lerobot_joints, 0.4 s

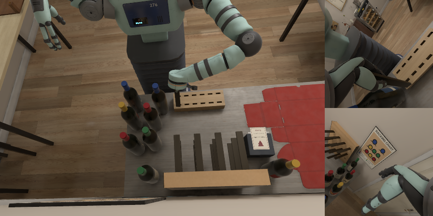R joints 11 143 31 106 157 -87 65, 329 -237 687, 0 0 -100, 100 0 0, 81, tips 13 -10 103, 18 89 104, 3 90 105. L joints 77 48 -90 112 132 -84 -87, 306 100 230, 19 -14 -97, 98 0 19, 5, tips 12 -27 104, 19 -43 106, 3 -46 105. Torso joints 405. Base. Camera 797 129 1140, -39 -10 -91, 2 99 -12
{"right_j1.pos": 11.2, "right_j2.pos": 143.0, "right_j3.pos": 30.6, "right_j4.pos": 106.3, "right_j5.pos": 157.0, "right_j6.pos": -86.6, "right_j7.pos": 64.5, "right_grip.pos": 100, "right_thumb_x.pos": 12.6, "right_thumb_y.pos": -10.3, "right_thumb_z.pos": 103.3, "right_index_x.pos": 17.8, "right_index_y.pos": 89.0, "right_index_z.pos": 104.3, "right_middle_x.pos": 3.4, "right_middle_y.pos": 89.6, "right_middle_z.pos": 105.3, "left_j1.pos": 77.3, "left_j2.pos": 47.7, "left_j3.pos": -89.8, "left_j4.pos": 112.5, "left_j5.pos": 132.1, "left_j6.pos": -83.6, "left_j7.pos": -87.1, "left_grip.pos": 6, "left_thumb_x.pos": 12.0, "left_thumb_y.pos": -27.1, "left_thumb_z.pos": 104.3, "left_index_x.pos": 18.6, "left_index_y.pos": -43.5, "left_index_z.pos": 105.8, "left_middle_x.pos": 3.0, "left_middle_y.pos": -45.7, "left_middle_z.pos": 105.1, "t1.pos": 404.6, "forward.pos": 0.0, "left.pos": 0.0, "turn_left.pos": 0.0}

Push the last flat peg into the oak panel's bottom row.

{"right_j1.pos": 11.2, "right_j2.pos": 143.0, "right_j3.pos": 30.6, "right_j4.pos": 106.4, "right_j5.pos": 156.9, "right_j6.pos": -86.6, "right_j7.pos": 64.6, "right_grip.pos": 100, "right_thumb_x.pos": 12.6, "right_thumb_y.pos": -10.3, "right_thumb_z.pos": 103.3, "right_index_x.pos": 17.8, "right_index_y.pos": 89.0, "right_index_z.pos": 104.3, "right_middle_x.pos": 3.4, "right_middle_y.pos": 89.6, "right_middle_z.pos": 105.3, "left_j1.pos": 78.7, "left_j2.pos": 48.8, "left_j3.pos": -90.5, "left_j4.pos": 116.1, "left_j5.pos": 112.6, "left_j6.pos": -77.3, "left_j7.pos": -81.8, "left_grip.pos": 0, "left_thumb_x.pos": 14.0, "left_thumb_y.pos": -33.1, "left_thumb_z.pos": 103.3, "left_index_x.pos": 17.8, "left_index_y.pos": -38.9, "left_index_z.pos": 104.2, "left_middle_x.pos": 3.1, "left_middle_y.pos": -44.4, "left_middle_z.pos": 104.5, "t1.pos": 405.1, "forward.pos": 0.0, "left.pos": -0.2, "turn_left.pos": 0.0}
